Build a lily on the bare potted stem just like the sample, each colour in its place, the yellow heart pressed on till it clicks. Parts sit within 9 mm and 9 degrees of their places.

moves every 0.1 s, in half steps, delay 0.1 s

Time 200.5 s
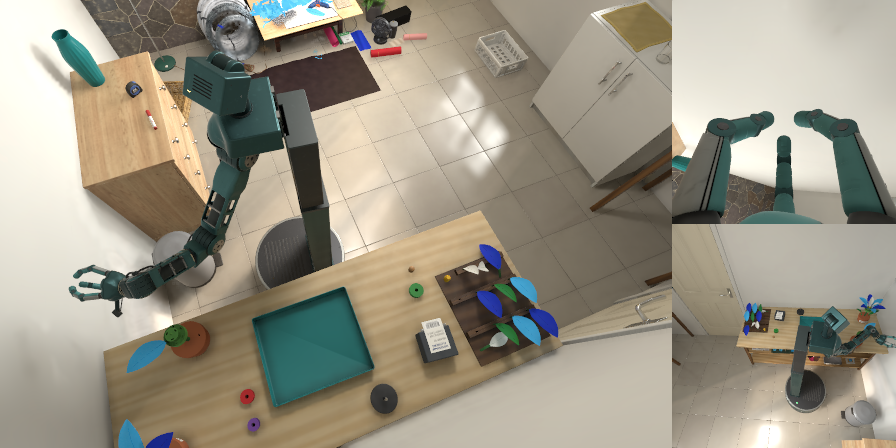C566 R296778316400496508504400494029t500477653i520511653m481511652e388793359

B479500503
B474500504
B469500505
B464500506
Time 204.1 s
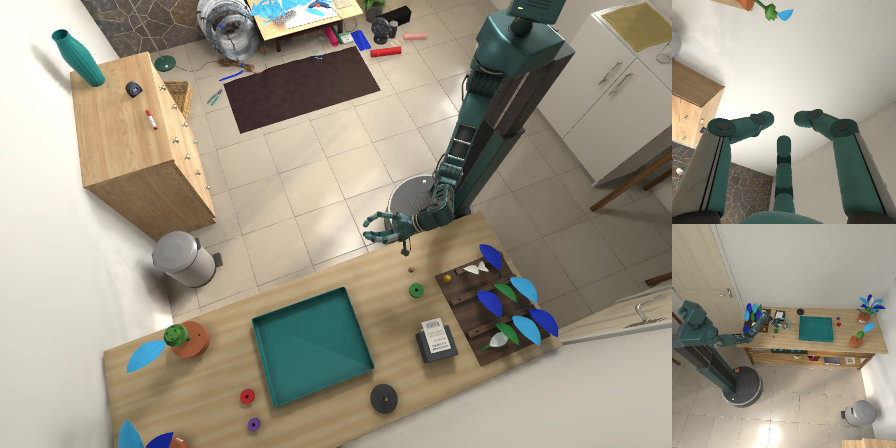C566 R528777359401496484505400495029t500477653i520511653m481511652e606793422

B482500503
B487500502
B493500502
hold
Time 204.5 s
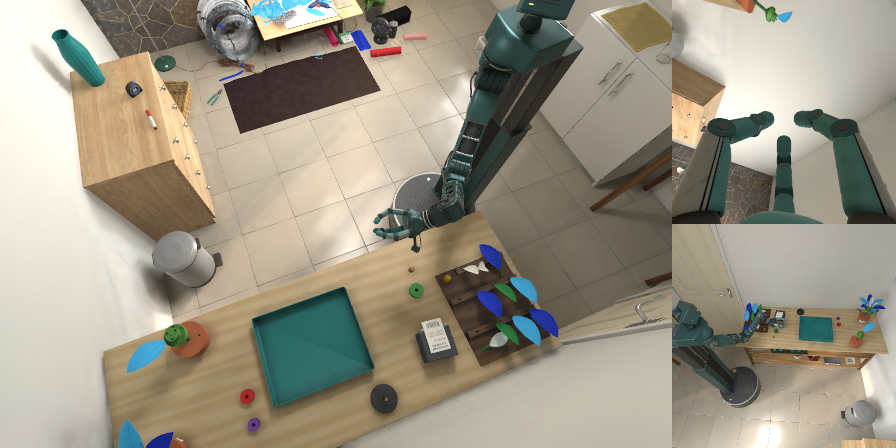C566 R534777361402496483505400495029t500477653i520511653m481511652e612793425

B501500506
B502500514
B503500523
R504498499 B505500531
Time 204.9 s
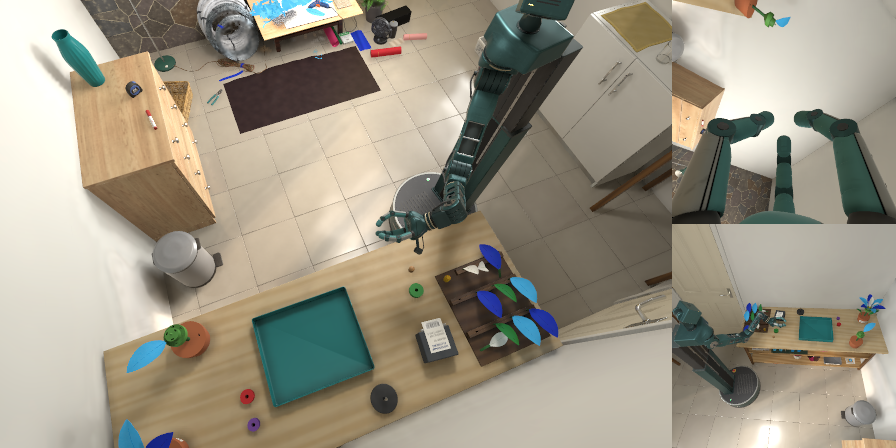C566 R538777357402496480505400495029t500477653i520511653m481511652e614793423

B506500539
B507500547
R499502498 B508500554
B510500560
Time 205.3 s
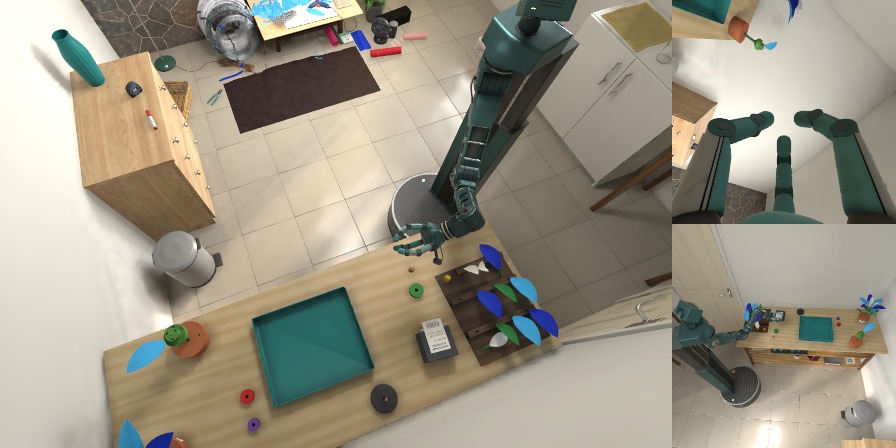C566 R555777341406496467506400496029t500477653i520511653m481511652e621793417

R502500500 B510500566
B511501571
R502500500500498500500 B512501576
B512501579
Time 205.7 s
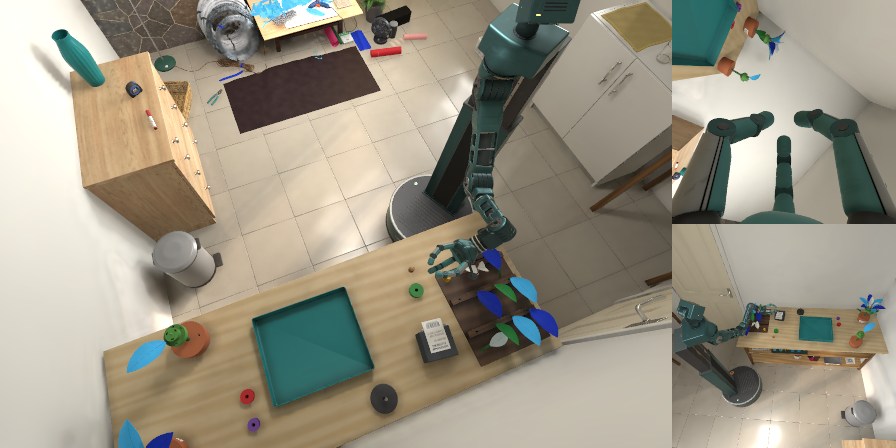C566 R585777321415496448507400497029t500477653i520511653m481511652e633793409

B512501582
B513501583
B514501584
B513501584
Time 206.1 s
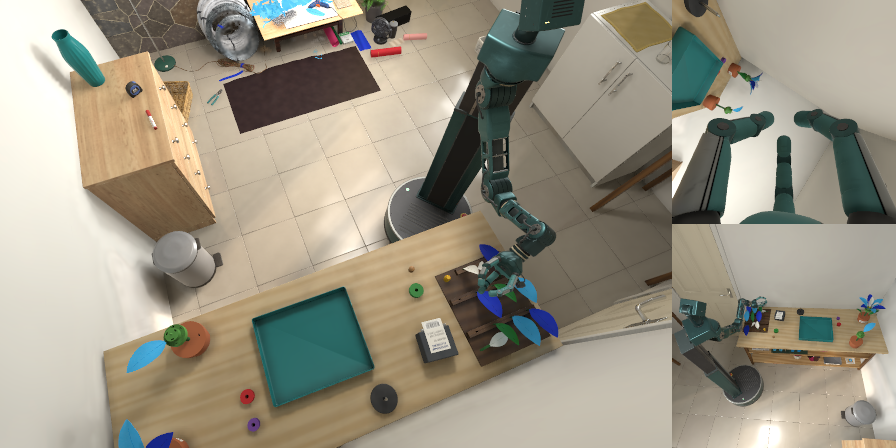C566 R624777307430496428507400499029t500477653i520511653m481511652e650793405

B513501584
B513501582
B512501579
B511501575
